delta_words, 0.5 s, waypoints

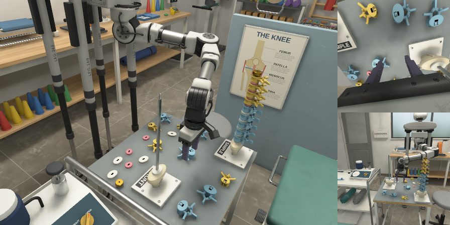R 108 578 616, 0 100 1, -57 0 -82, 60. Base. Camera 1407, 3 56 83, 100 -5 0

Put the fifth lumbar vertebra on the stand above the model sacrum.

R right 10 down 17 near 118 cw 1 tipright 1
